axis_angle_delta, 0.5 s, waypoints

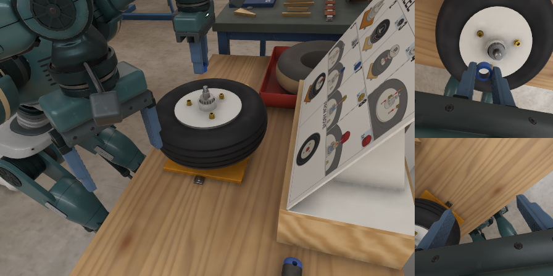R 460 -311 255, 1 0 -100, -50 -87 0, 97. L 465 11 234, -1 0 -100, 0 -100 0, 24. Base. Camera 685 -541 529, -29 70 -65, 95 30 -10

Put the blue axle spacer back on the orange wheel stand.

right position: 0.0 0.0 0.0
left position: 1.3 -2.3 -3.5; rotation: 0.00 -0.05 1.00 4.9; gripper: 0.0
base: 0.0 0.0 0.0
